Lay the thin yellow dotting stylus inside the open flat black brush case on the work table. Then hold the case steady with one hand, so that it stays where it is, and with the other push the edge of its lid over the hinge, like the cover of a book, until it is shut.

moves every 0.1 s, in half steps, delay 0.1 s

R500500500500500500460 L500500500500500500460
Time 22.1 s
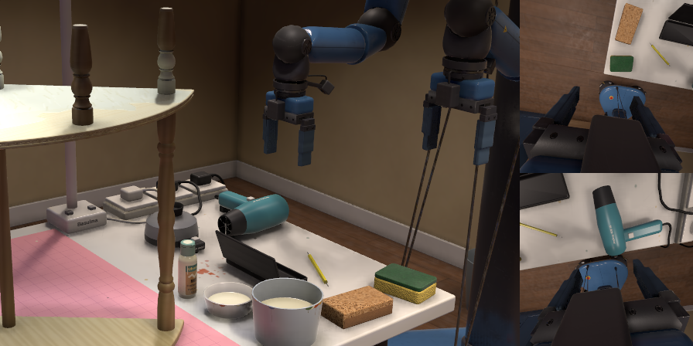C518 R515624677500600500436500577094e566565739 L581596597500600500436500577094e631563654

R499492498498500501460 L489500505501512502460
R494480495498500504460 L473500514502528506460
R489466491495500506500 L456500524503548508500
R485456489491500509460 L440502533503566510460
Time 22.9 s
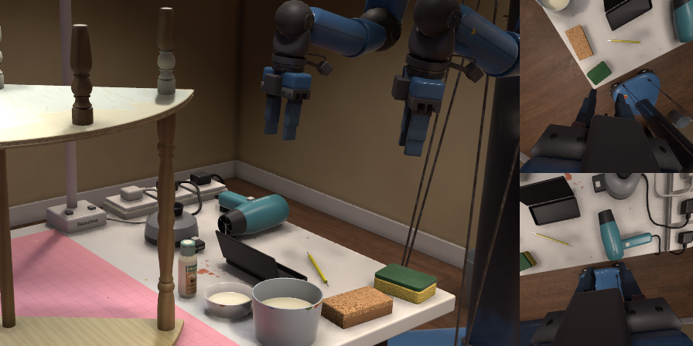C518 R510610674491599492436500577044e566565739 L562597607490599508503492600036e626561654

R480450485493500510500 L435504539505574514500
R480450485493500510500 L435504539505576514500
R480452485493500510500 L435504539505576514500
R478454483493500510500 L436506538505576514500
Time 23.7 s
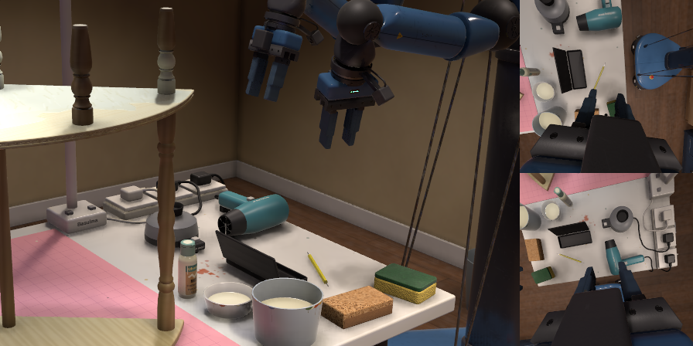C518 R500589666476595479435500576044e562562735 L533600625493596528594497535036e606548651

R486492490 L479500512502526506500
R495496496
L501500502
L503500500500500500500
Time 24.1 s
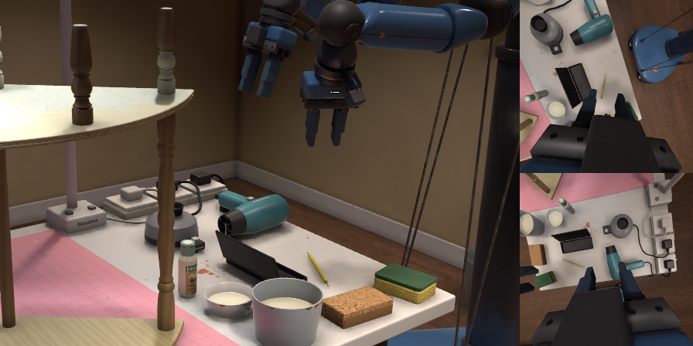C518 R497588664475594478435500576044e561561733 L528600627494595531598500519036e601543650

hold
hold
R500502500 L500504500
R500510500e500512500 L500512500e501512502
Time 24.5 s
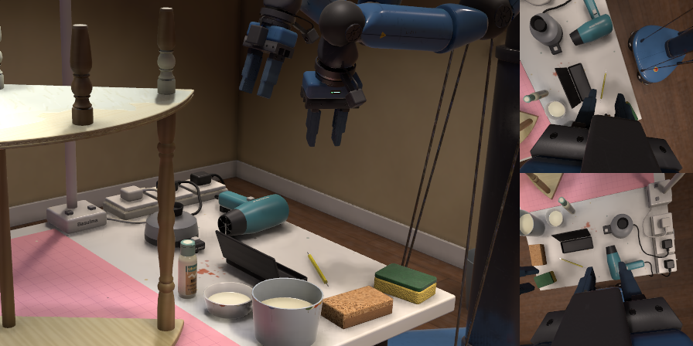C518 R497588664474594478435500576044e561561733 L529600627494595531598500518036e601543650

R500522500e500524500 L500520500e501526502
R500532500e500536500 L500530500e501536502
R500540500e501540502 L500540500e500540500
R500548500e504544502 L500550500e500542500
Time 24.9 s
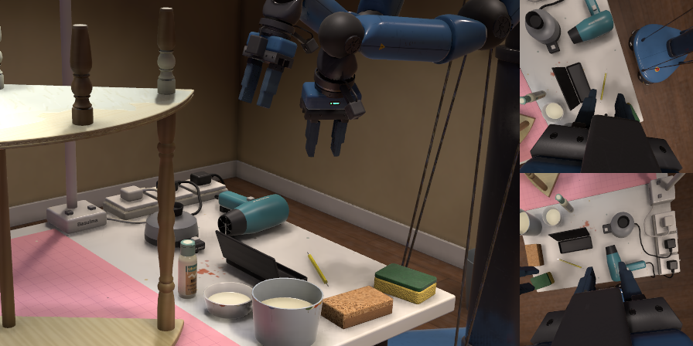C518 R497594664474594478435500576044e561566733 L529606627494595531598500519036e601548650

R500550500e504544502 L500550500e500542500
R500548500e502544503 L500546500e501542502
R500542500e501542502 L500542500e501542502
R501538502e501542502 L500540500e501542502
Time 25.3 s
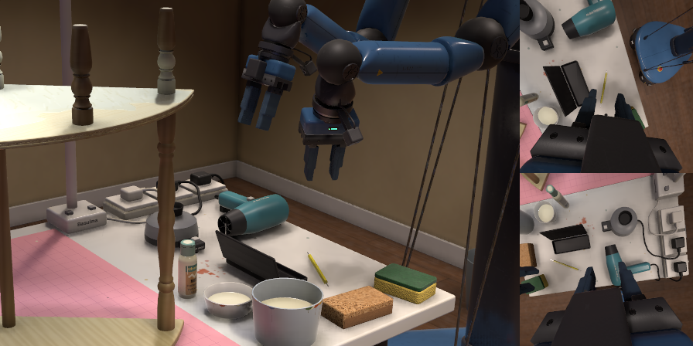C518 R497605664474594478435500576044e561576734 L528617627494595531598500519036e601557650

R501538502e501542502 L500540500e501542502
R500542500e501542502 L500540500e501542502
R500542500e500542500 L500540500e501542502
R500540500e500542500 L500540500e501542502
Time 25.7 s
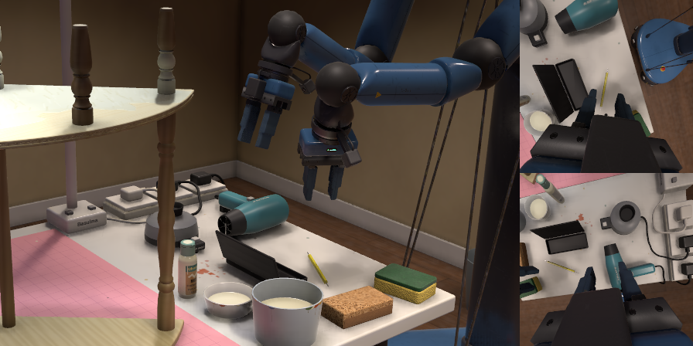C518 R497614664474594478435500576044e561585734 L528627627494595531598500519036e601566650

R500538500e500542500 L501540502e501542502
R500538500e500540500 L501538502e501542502
R500540500e501540502 L500540500e501540502
R500540500e503540500 L502542499e500540500
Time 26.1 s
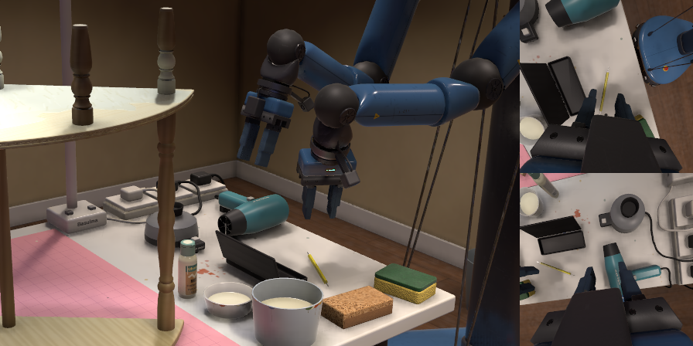C518 R497623664474594478435500576044e561594734 L529636627494595531598500519036e601576650

R501538502e501540502 L502538499e500540500
R500536500e500540500 L500536500e501540502
R500538500e500540500 L500536500e501540502
R500534500e500540500 L500534500e501542502
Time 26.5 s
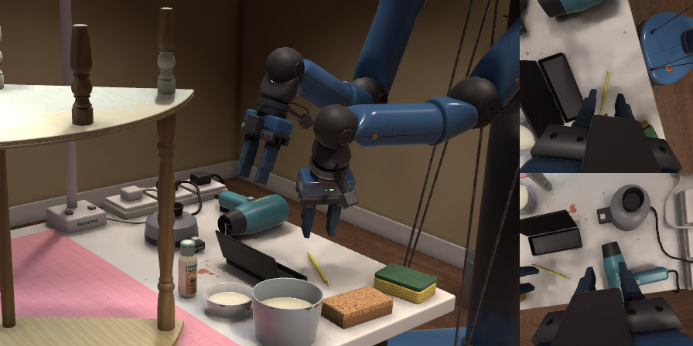C518 R497632664474594478435500576044e561603734 L529645627494595531598500519036e601585650

R500524500e499536498 L500524500e501538502
R500512500e499520498 L500512500e501522502
hold
L501500502
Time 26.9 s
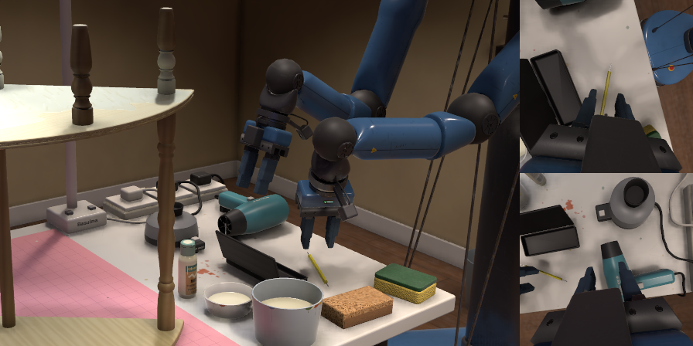C518 R497637664474594478435500576044e561611733 L528649627494595531598500519036e601592650

hold
hold
hold
L500524500
L503544500
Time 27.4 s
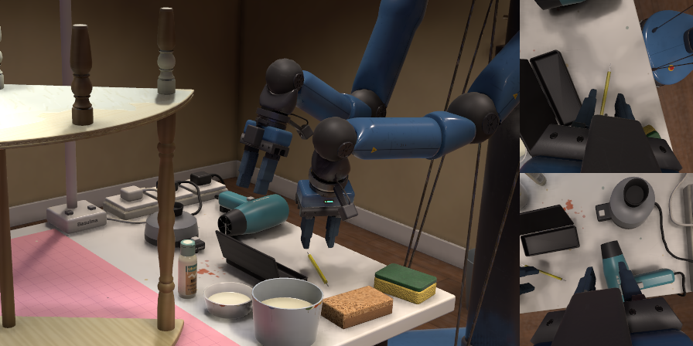C518 R497637664474594478435500576044e561610733 L529649627494595531598500519036e601592650

L503546500
L500536500
L500526500
L500516500
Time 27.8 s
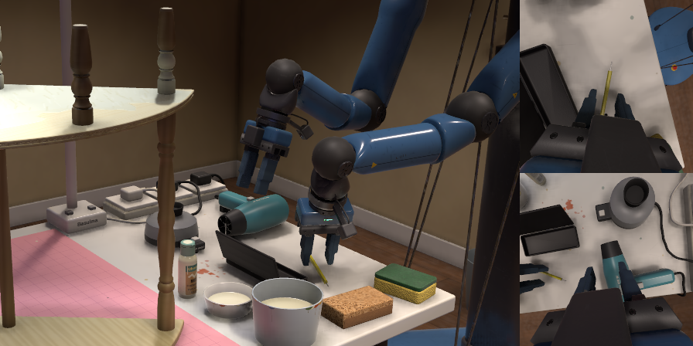C518 R497637664474594478435500576044e561610733 L529659627495595531598500518036e600591649

hold
L499502498
hold
R500500500 L500502500500500500471
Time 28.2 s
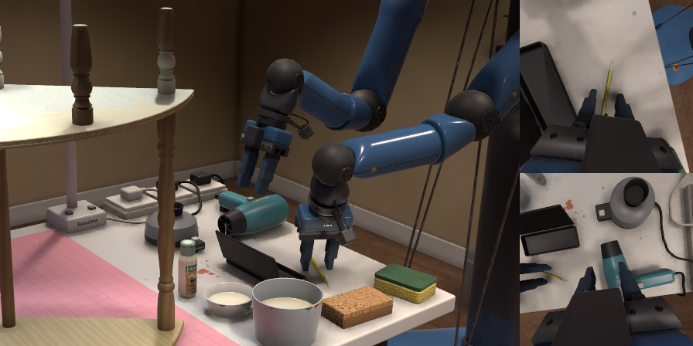C518 R497637664474594478435500576044e561610733 L529660627494595531598500518035e600591649

hold
hold
hold
hold
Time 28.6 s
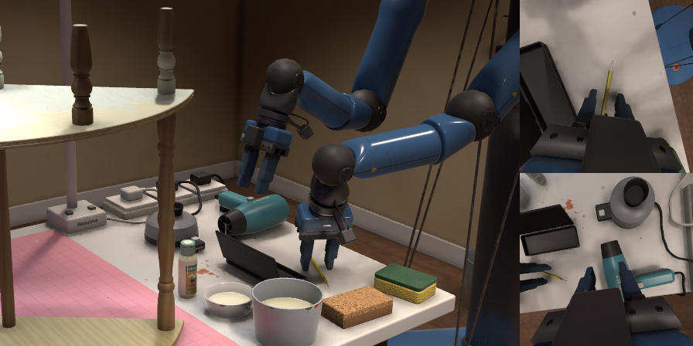C518 R497637664474594478435500576044e561610733 L529660627494595531598500518036e600591649

hold
hold
hold
L503502500500500500497
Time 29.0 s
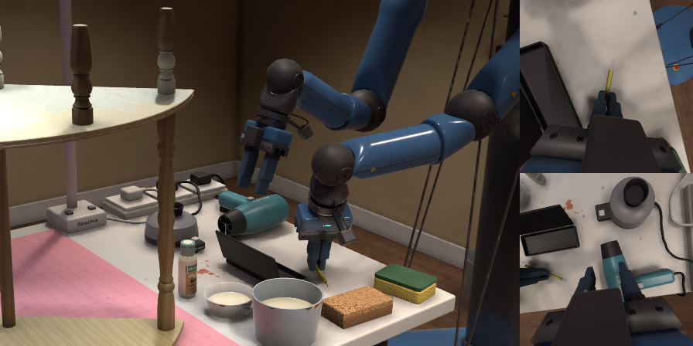C518 R497637664474594478435500576044e561610733 L529660627494595531598500518007e600591649

hold
hold
L500484500
L497462500500496500500
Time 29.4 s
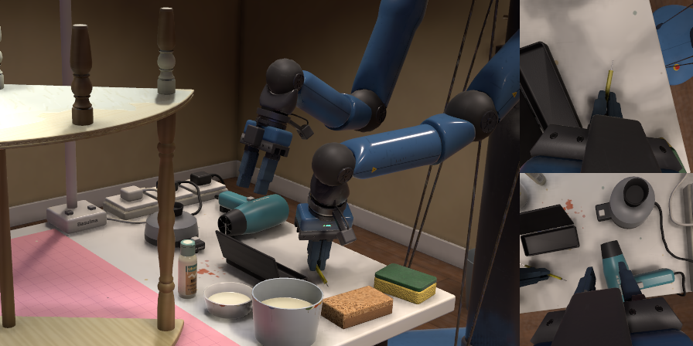C518 R497637664474594478435500576044e561610733 L529660627494595531598500518007e600591649

L486442498498474504500
L473432497495450506500
L457436494494438509500
L443448492494434509500
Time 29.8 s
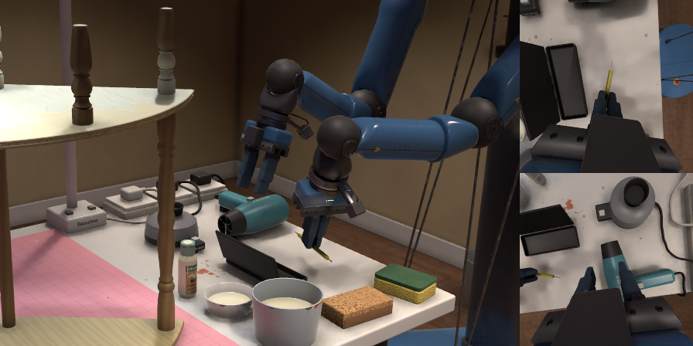C518 R497637664474594478435500576044e561610733 L524647626483595525590504543007e603595651

L431474485494434509500
L424502483496440508500
L434530483496462505500
L448548488498486504500
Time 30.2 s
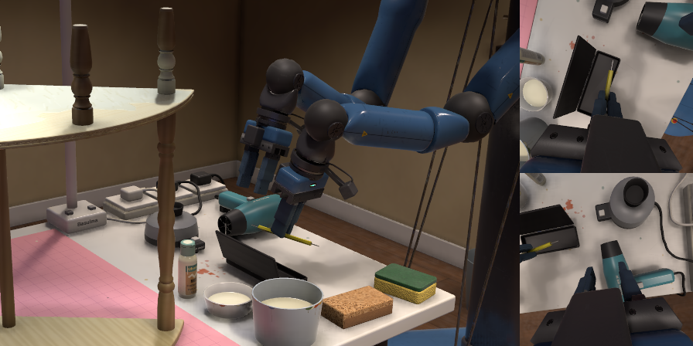C518 R497637664474594478435500576044e561610733 L509644623469595510561511578007e599593653

L469546490
L487534495500500500500
L498520497
hold
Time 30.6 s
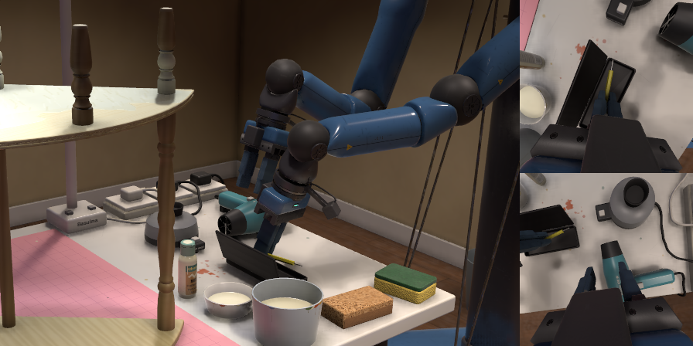C518 R497637664474594478435500576044e561610733 L503653621469595509558512580007e592584651

hold
hold
L500512500
L500522500
L501520502
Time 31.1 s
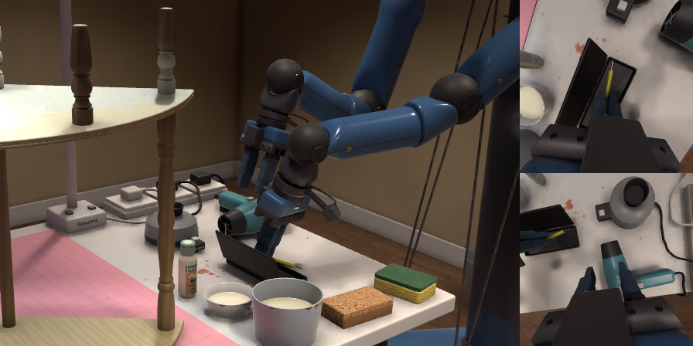C518 R497637664474594478435500576044e561610733 L503654621468594509558512580007e592583651

L501516502
L500512500
L500506500500500500511
L500502500
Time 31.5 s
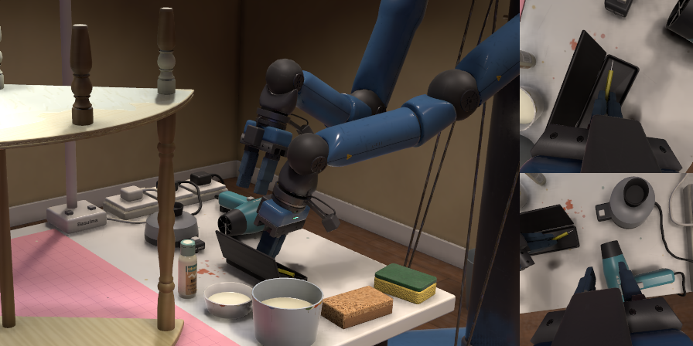C518 R497637664474594478435500576044e561610733 L503658621468594509558512580007e591581650

hold
hold
hold
hold
